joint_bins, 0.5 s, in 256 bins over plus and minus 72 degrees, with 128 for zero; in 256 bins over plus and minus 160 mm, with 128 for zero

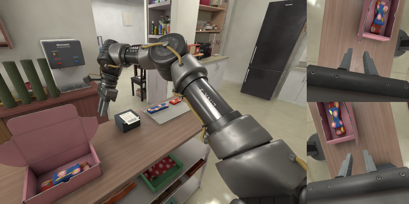R joints 120 15 -132 57 -56 57 -125, 675 -193 1067, 1 37 -93, 100 -4 0, 28. L joints 118 12 -138 47 -53 66 -131, 690 200 1063, -1 -40 -92, -100 3 0, 28. Torso joints 670. Base. Head -38 28. Camera 122 -56 1394, 70 -54 -47, -62 -79 0

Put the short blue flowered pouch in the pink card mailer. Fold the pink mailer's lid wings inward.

122 126 135 131 131 119 134 65 122 129 139 136 129 114 134 65 128 128 128 128 128 128
